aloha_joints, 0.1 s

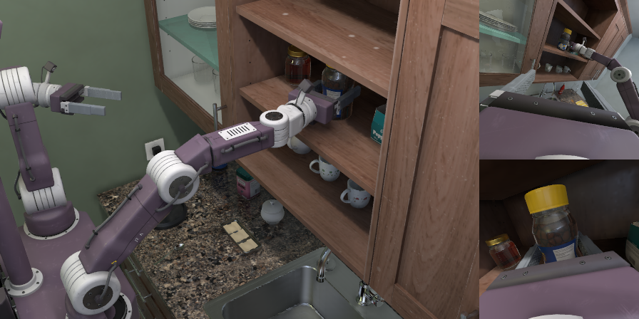R joints 1 41 49 89 17 91, 778 -124 775, 96 28 0, 28 -96 0, 75. L joints 81 -1 126 67 113 58, 300 267 699, 75 -66 -7, -64 -75 16, 110. Torso joints 993. Camera -76 -1086 1446, 41 71 -57, 86 -52 -3
[1.409, -0.014, 2.200, 1.168, 1.971, 1.014, 1.00, 0.020, 0.718, 0.851, 1.556, 0.302, 1.587, 0.68, 0.993]

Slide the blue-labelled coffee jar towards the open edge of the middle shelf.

[1.411, -0.013, 2.201, 1.166, 1.973, 1.012, 1.00, 0.021, 0.713, 0.856, 1.558, 0.302, 1.584, 0.59, 0.993]
